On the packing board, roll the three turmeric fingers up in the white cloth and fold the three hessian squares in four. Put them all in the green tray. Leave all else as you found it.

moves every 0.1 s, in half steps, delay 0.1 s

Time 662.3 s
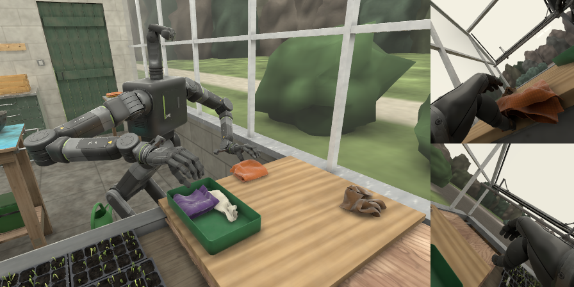C521 R482589413562571467562429466050t515515625i521579625m504579626r488580622l472581610e360574448 L542643548546553429471585544087t515504624i521402626m504402625r487402622l472402606e513596658

L499504504t500495500i500504500m500505500r500504500
L501504504t500495500i500504500m500505500r500504500l500503501
L500504502t500495500i500504500m500505500r500504500l500504502
L498504502t500495500i500504500m500505500r500504500
L499504504t500495500i500504500m500505500r500504500l500505502
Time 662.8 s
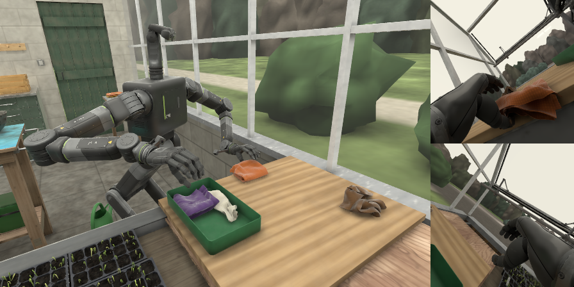C521 R482589413562571467562429466050t515515625i521579625m504579626r488580622l472581610e360574448 L541644548546553429471585544071t515496624i521409626m504411625r488409622l472407608e513596658

L501504504t500495500i500504500m500505500r500504500l501508501
L501504504t500495500i500504500m500505500r500504500l501506501
L498504502t500495500i500504500m500505500r500505500l500504500
L498504502t500496500i500504500m500505500r500505500l500504500
L500504502t500496500i500504500m500505500r500505500
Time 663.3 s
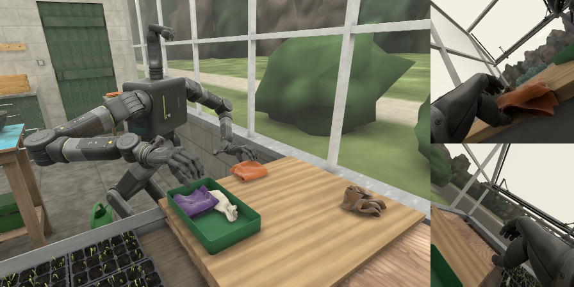C521 R482589413562571467562429466050t515515625i521579625m504579626r488580622l472581610e360574448 L541645549546553429471585544057t515489624i521415626m504419626r488416622l473416610e512596658

L501504504t500496500i500504500m500505500r500505500l500503500
L499504504t500496500i500505500m500505500r500505500l500503500
L499504504t500496500i500505500m500505500r500505500l500503500
L500504502t500496500i500505500m500505500r500505500l500503500
L500504502t500496500i500506500m500506500r500505500l500503500
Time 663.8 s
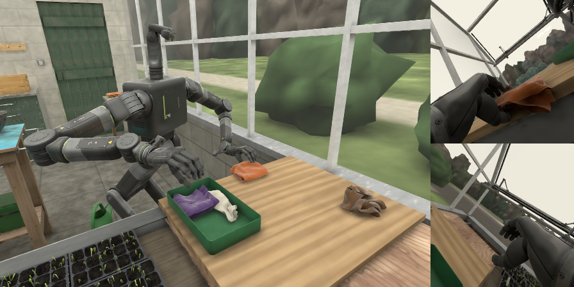C521 R482589413562571467562429466050t515515625i521579625m504579626r488580622l472581610e360574448 L540647550546553429471585544043t515483624i521423626m504427626r488424622l473422610e512596658

L500504502t500496500i500506500m500506500r500505500l500503500
L501504504t500496500i500506500m500506500r500506500l500503500
L499504504t500496500i500506500m500506500r500506500l500503500
Lt500496500i500506500m500506500r500506500l500504500
L500504502t500496500i500506500m500506500r500506500l500504500
